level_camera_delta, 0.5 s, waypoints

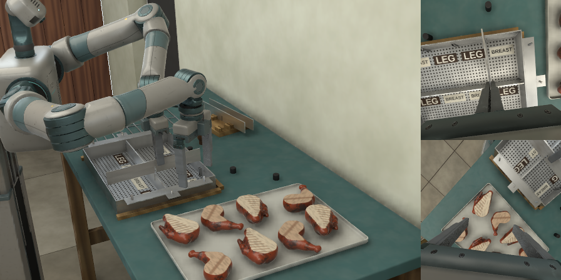R -78 730 1437, 0 100 0, 48 0 88, 128. L -211 831 1731, 2 100 1, 42 0 -91, 2. Base. Camera 929, -2 40 91, 100 5 0

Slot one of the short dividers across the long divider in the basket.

R500500500 L497509498499500502498 B500500500
